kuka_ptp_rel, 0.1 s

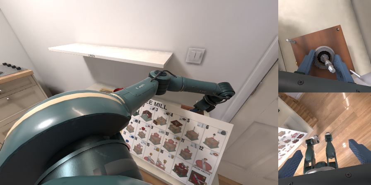R joints 136 36 -105 99 -51 98 -119, 391 -143 418, 0 0 -100, 0 -100 0, 110. L joints 85 24 -95 59 -109 96 128, 591 268 121, -1 40 -92, 100 4 0, 45. Torso joints 411. Base. Head 57 34. Camera 77 74 557, 45 69 -56, 84 -54 0

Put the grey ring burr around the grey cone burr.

L: PTP_REL {A1 -0.19, A2 -0.04, A3 -0.04, A4 -0.07, A5 -0.08, A6 -0.20, A7 0.03}
L: GRIP(59.9)
